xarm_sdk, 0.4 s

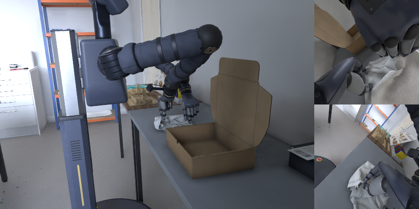R 310 -8 64, 0 0 -100, 0 100 0, 0, tips 15 40 123, 17 54 124, 7 45 63, -10 43 56, -22 42 51. L 439 -11 35, 0 1 -100, 1 100 1, 15, tips 15 -26 124, 15 -68 126, 6 -43 74, -10 -41 66, -21 -39 59. Base. Camera -38 -1119 433, 27 93 -25, 96 -28 -4
right.set_servo_cartesian([309.7, -8.4, 64.1, -179.8, -0.2, 179.8])
right.set_gripper_position(0)
right.move_thumb(15.2, 40.4, 123.1)
right.move_index(16.5, 54.2, 124.3)
right.move_middle(6.6, 44.7, 62.8)
right.move_ring(-10.0, 42.6, 55.9)
right.move_little(-21.9, 41.8, 50.9)
left.set_servo_cartesian([439.4, -11.1, 34.8, 179.5, -0.1, 179.4])
left.set_gripper_position(133)
left.move_thumb(15.1, -25.6, 124.4)
left.move_index(15.2, -68.0, 125.6)
left.move_middle(5.9, -43.2, 73.9)
left.move_ring(-9.9, -40.5, 65.7)
left.move_little(-21.2, -39.2, 59.4)
base.move(0.0, 0.0, 0.0)

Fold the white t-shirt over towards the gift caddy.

right.set_servo_cartesian([310.1, -8.4, 63.3, -179.7, -0.1, 179.7])
right.move_thumb(19.3, 71.2, 107.1)
right.move_index(22.5, 25.3, 108.0)
right.move_middle(6.6, 44.7, 62.6)
right.move_ring(-10.5, 42.1, 56.4)
right.move_little(-21.5, 41.8, 50.9)
left.set_servo_cartesian([438.8, -11.4, 30.1, 179.5, 0.1, 179.4])
left.set_gripper_position(130)
left.move_thumb(14.9, -25.4, 124.4)
left.move_index(15.0, -67.5, 125.6)
left.move_middle(5.7, -43.3, 73.9)
left.move_ring(-9.9, -40.6, 65.7)
left.move_little(-20.9, -39.1, 59.4)
